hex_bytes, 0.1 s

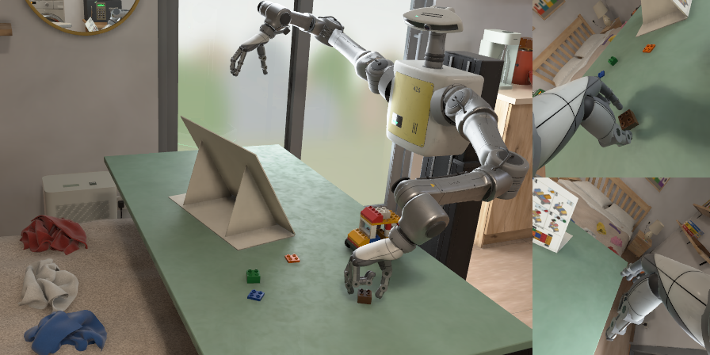R -34 420 2279, 0 100 0, -92 0 -38, 104, tips 9 -10 133, 25 112 135, 6 113 135, -11 113 131. L 271 720 1240, 0 100 0, 99 0 -14, 29, tips 13 -19 134, 16 -83 135, 7 -47 80, -11 -43 71. Base. Camera 749, 2 34 94, 100 -6 0

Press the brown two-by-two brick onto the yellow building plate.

8008008008008008000008008008008008008008008008008008008007FC802807800800800BA98037EB800800800800800800800800800800800800800
